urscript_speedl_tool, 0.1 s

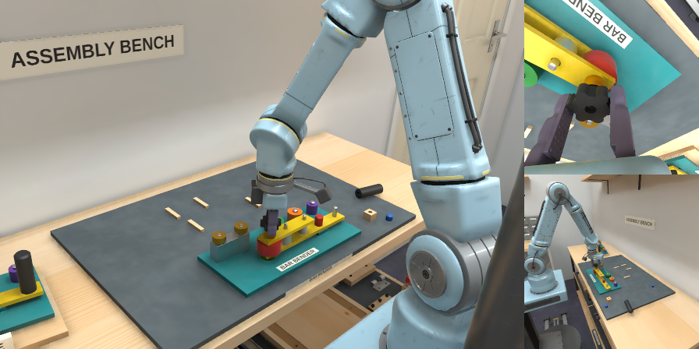R 47 518 817, 0 100 0, 6 0 -100, 38. Base. Camera 622, 2 44 90, 100 -5 0

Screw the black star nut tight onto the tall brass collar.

speedl(in_tool([-0.042, -0.005, 0.001, -0.03, 0.01, 1.97]), a=5)
rq_move(162)
set_base([0.000, 0.000, 0.00])
